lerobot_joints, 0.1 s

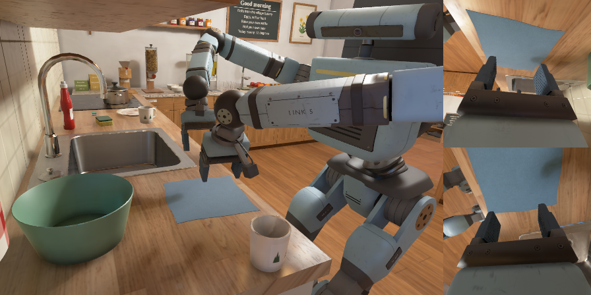R joints 112 26 -121 97 -62 50 -26, 607 -71 120, 4 34 -94, 99 -11 0, 71. L joints 103 33 -108 93 114 -63 136, 629 117 120, -4 -34 -94, 99 -11 0, 71. Torso joints 282. Camera 898 666 396, -42 -85 -33, -90 43 4
{"right_j1.pos": 112.2, "right_j2.pos": 25.8, "right_j3.pos": -120.6, "right_j4.pos": 97.2, "right_j5.pos": -61.9, "right_j6.pos": 49.9, "right_j7.pos": -26.4, "right_grip.pos": 76, "left_j1.pos": 102.5, "left_j2.pos": 32.6, "left_j3.pos": -108.3, "left_j4.pos": 92.7, "left_j5.pos": 114.3, "left_j6.pos": -63.0, "left_j7.pos": 136.1, "left_grip.pos": 75, "t1.pos": 282.3}

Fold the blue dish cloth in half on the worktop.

{"right_j1.pos": 111.0, "right_j2.pos": 25.4, "right_j3.pos": -122.1, "right_j4.pos": 97.3, "right_j5.pos": -62.7, "right_j6.pos": 47.8, "right_j7.pos": -26.5, "right_grip.pos": 76, "left_j1.pos": 101.7, "left_j2.pos": 31.7, "left_j3.pos": -110.0, "left_j4.pos": 92.6, "left_j5.pos": 113.8, "left_j6.pos": -60.6, "left_j7.pos": 136.2, "left_grip.pos": 75, "t1.pos": 283.6}
